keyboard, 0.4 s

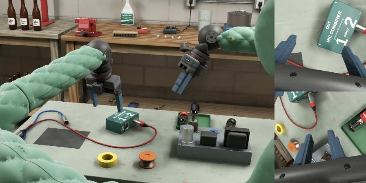R 149 423 1122, -49 86 -12, 57 42 70, 29. L -98 486 1121, 11 97 23, 89 0 -45, 90. Camera 578, 1 36 93, 100 -1 0

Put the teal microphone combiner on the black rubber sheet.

L> d40 f13 w15 k8 e5 j4 x1
